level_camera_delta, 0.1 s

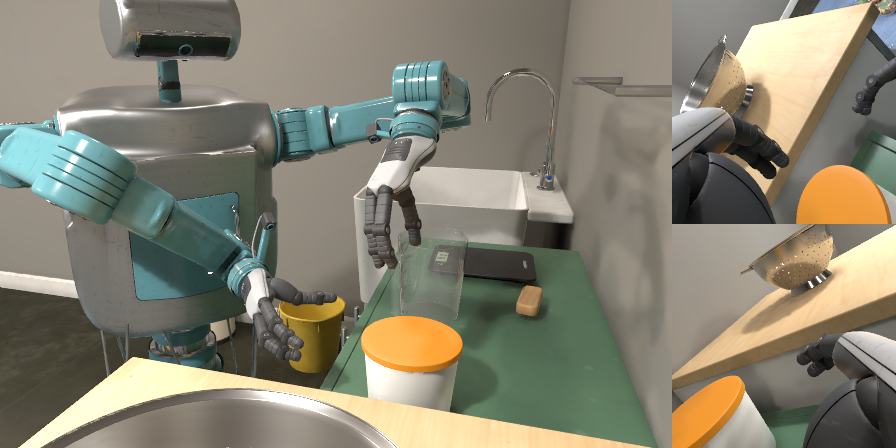R -23 342 661, 92 29 -26, -28 0 -96, 96, tips 15 -31 112, 21 124 112, 4 124 114. L 80 223 639, 16 98 -11, 53 1 85, 78, tips 15 0 124, 21 -93 125, 4 -93 125. Camera 1231, 0 29 96, 100 1 0

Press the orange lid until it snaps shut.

done
